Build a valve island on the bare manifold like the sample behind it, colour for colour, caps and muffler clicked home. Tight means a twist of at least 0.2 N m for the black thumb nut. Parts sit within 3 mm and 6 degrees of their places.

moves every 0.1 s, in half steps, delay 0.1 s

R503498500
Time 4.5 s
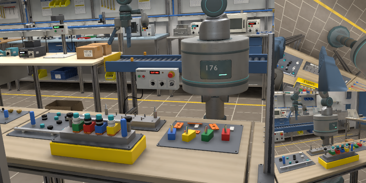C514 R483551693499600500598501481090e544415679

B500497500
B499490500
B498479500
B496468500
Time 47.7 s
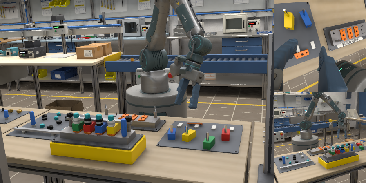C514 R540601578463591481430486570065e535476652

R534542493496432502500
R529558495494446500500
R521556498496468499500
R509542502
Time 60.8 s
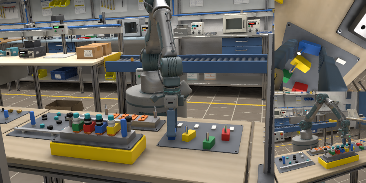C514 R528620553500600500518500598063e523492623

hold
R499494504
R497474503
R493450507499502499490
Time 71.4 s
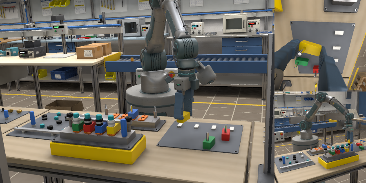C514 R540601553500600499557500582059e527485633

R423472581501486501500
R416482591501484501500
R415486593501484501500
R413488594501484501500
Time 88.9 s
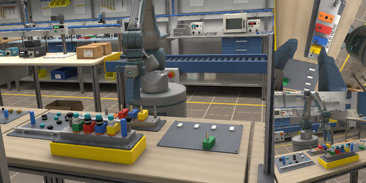C514 R499596585499600501539500592065e512473658

R598498411499506499500
R598498411499506499500
R598498411497506497500
R600500409497506497500
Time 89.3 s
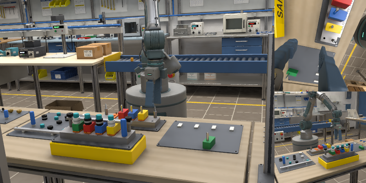C514 R520596566499600501543499590065e518478644

R598500411499508499500
R597500410499506499500
R598498408497506497500
R597500410497506497500
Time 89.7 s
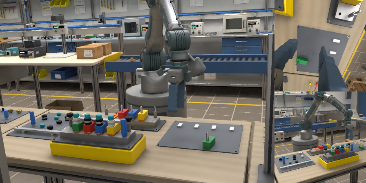C514 R541595546499600501547499588065e527488629

R594502413499506499500
R586512421499506499500
R567532439
R542548460496502499500
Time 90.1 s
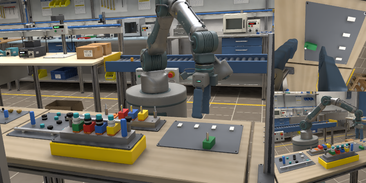C514 R559598530499600501550499586065e537501616

R520550481
R505538494
hold
R499504501
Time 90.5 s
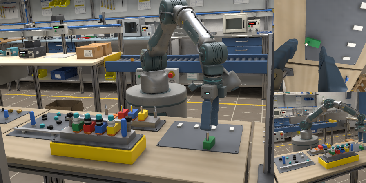C514 R562607527500600500551500586065e539506613

R499498501
hold
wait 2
R496496502
hold
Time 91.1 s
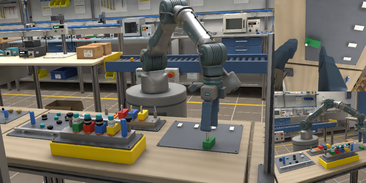C514 R562607527500600500551500586065e539506612

hold
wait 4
R499516504
R497534506
R497548506
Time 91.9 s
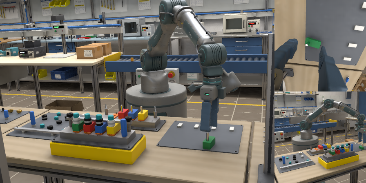C514 R561609527500600500551500586065e539507612

R497548503
R499540501
R499526501
R499512501
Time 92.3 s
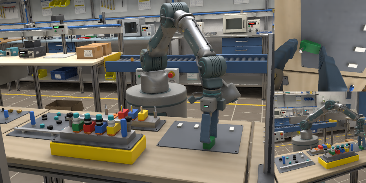C514 R561619527500600500551500586065e539511609

hold
hold
hold
R497496503501500499486
hold
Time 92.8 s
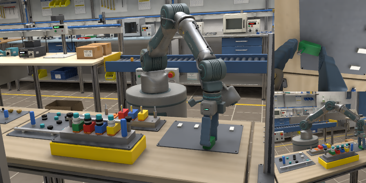C514 R561620527500600500551500586065e539511609

hold
hold
R500486503
R499462504
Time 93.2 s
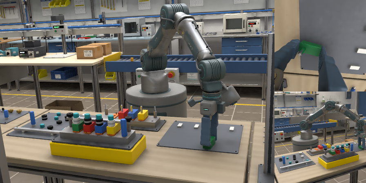C514 R561620527500600500551500586059e539511609

R492436509500500500490
R478416518500498500500
R463416531
R448430545500498500500
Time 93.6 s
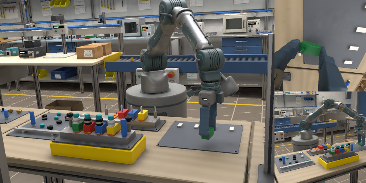C514 R558607529500600500550500587059e536502616

R433450558500496500500
R418466571501496501500
R409478582501494501500
R403484585
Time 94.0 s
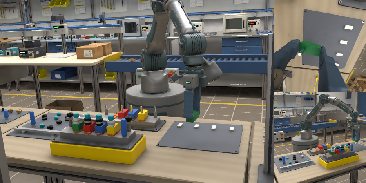C514 R543597542501600500548500588059e527488628

R400486588501494501500
R400486588501494501500
R400486588501494501500
R402486586501496501500
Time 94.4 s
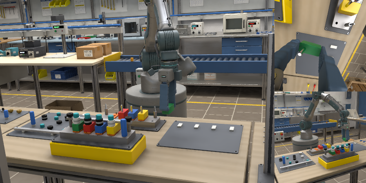C514 R522595560501600500544500590059e518479643

R400488585501496501500
R400488585501494501500
R400486585501494501500
R400486588501494501500
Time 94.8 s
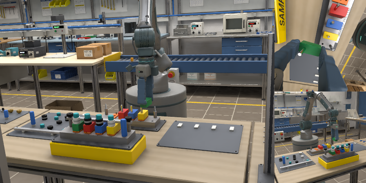C514 R501593578501600499540500592059e512473657

R402490586501494501500
R404494583
R414506573500496503500
R428526564500496503500
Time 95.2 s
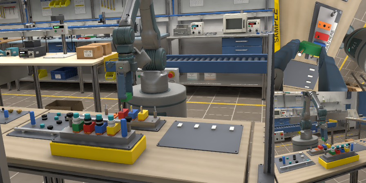C514 R481592596502600499537500593059e508470668

R445548548503496503500
R463566531
R478568518
R493554510
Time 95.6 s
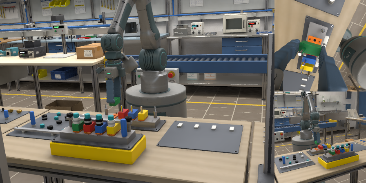C514 R470603605501600500535499594059e502472662

R500532506
R501512501
hold
hold
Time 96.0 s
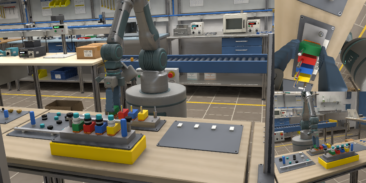C514 R469610606500600500535500594059e500473659

hold
hold
hold
R504498501
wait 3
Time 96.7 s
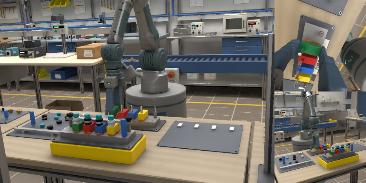C514 R470610605500600500535500594059e500473659

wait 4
R500500500
R500502500
R501506501
R503508503
R501510501
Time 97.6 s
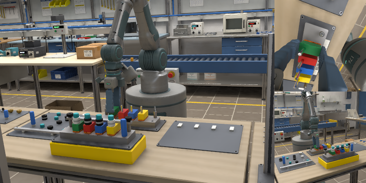C514 R470611605500600500535500594059e500474658

R501510501
hold
hold
hold
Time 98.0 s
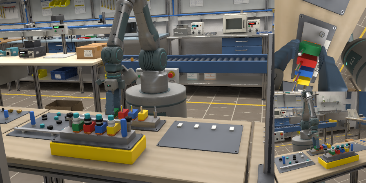C514 R470613605500600500535500594059e499474657

R501500501500500500510
R501500501500500500506
hold
hold
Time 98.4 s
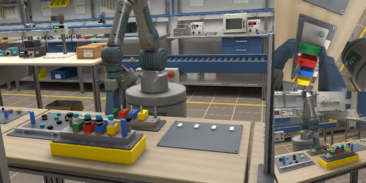C514 R470613605500600500535500594066e499475657

R502492504
R502470504
R496446502
R479432497
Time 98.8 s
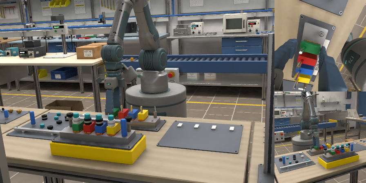C514 R469607605500600500535500594065e501473661

R454434491503502500500
R421460482506502497500
R396488475508500497500
R380504471508500497500
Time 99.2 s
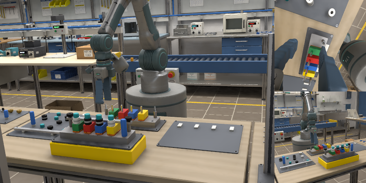C514 R454598602502600503535496594065e496474659

R377508471507500498500
R376508470507500498500
R376508470508500500500
R374510468508500500500
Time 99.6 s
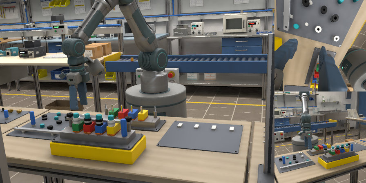C514 R427600595505599509535489593065e479485648

R374510468507500501500
R376510470507500501500
R376508470507500498500
R377510471507500498500
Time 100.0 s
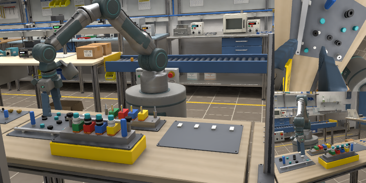C514 R400602588507599515535483592065e461503638

R387520472506500500500
R413540480504500501500
R443554485
R471552493
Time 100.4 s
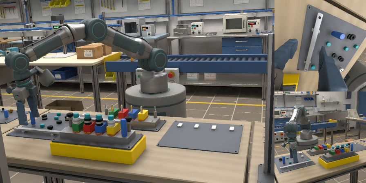C514 R381610583508598519534479592065e447526631

R491538498500500503500
R500518500
hold
hold
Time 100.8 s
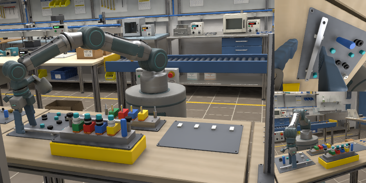C514 R379615583508598519535479591065e445530630

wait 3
R503496503
hold
hold
R504496501500500500460
hold
hold
